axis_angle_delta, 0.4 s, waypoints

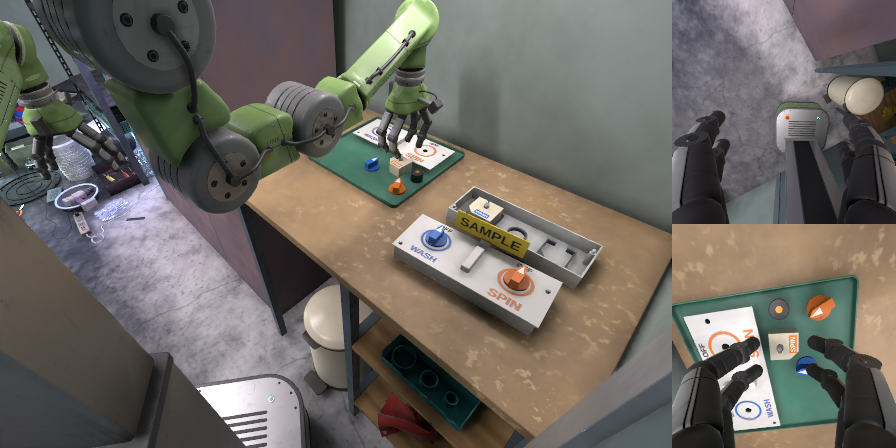R 406 -567 81, -1 0 -100, -48 88 1, 53, tips 18 -34 147, 18 34 147, -18 34 147, -18 -34 147. L 430 161 107, 0 0 -100, 0 -100 0, 126, tips 18 74 147, 18 -74 147, -18 -74 147, -18 74 147. Base. Camera -286 -339 524, 72 -6 -70, -13 -99 -5

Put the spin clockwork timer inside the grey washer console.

right position: 0.3 0.1 -3.9; rotation: -0.15 -0.34 0.93 1.4; gripper: 5.3; thumb: 0.0 0.1 0.0; index: 0.0 -0.1 0.0; middle: 0.0 -0.1 0.0; ring: 0.0 0.1 0.0
left position: 0.0 -0.1 0.0; rotation: -0.50 -0.84 0.19 0.1
base: 0.0 0.0 0.0
